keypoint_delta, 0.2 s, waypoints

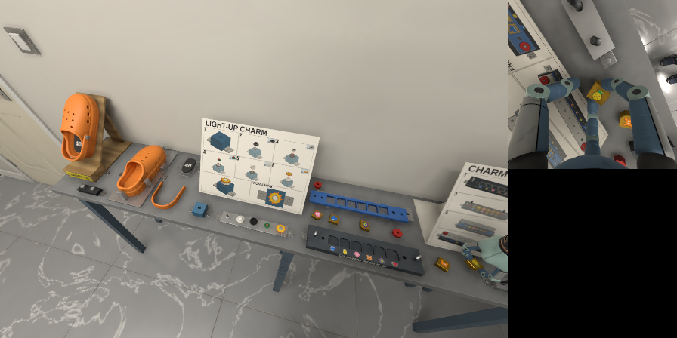R 703 688 212, 27 96 6, -94 27 -21, 37, tips 0 -30 147, 20 12 148, -23 13 148. Base. Camera 730, 0 76 65, 100 0 0

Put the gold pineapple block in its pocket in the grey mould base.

R492451499485504495511495512t500500500i487499495m512499496 B500500500
